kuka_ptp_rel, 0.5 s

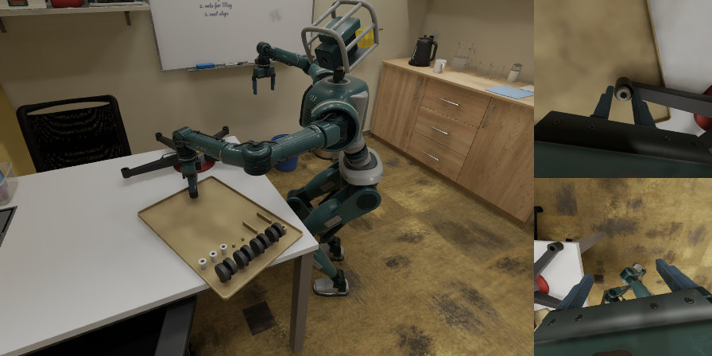R joints 109 80 -85 110 -79 110 -104, 368 -401 232, 1 0 -100, -70 -72 -1, 110. L joints 85 43 -86 72 86 -89 47, 562 299 74, 0 0 -100, 31 -95 0, 33. Torso joints 249. Base. Camera 168 1187 733, 10 -82 -56, -99 -11 -1

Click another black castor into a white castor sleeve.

R: PTP_REL {A1 0.10, A2 -0.02, A3 0.07, A4 0.06, A5 0.07, A6 0.12, A7 0.10}
L: PTP_REL {A1 3.90, A2 9.84, A3 0.70, A4 12.28, A5 3.03, A6 -4.21, A7 18.86}
L: GRIP(35.5)
